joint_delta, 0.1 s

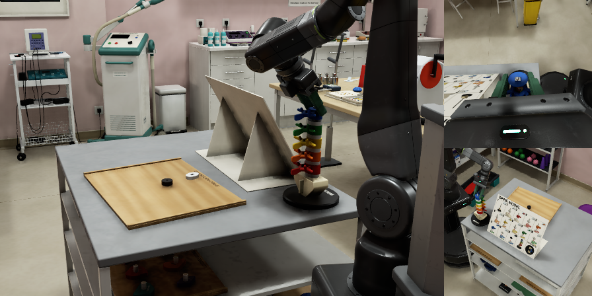R joints -34 16 98 -36 79 115, 460 54 250, 20 -55 -81, -94 -34 0, 41. Torso joints 460. Base. Camera -787 415 528, 95 -9 -29, -10 -100 0

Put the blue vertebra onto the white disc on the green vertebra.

R500502506499494505515 B500500500
